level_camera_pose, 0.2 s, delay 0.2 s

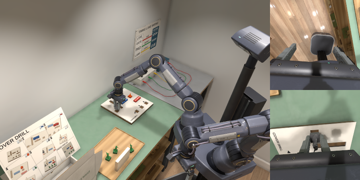R -22 1170 1341, 0 100 0, -81 0 58, 27. L 291 915 641, 0 100 0, -42 0 91, 110. Base. Camera 1236, 6 60 80, 100 -10 0
R494792585500600500419500558027 L573729410500600500458500591110 B500500500

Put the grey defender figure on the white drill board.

R495797585500600500419500558000
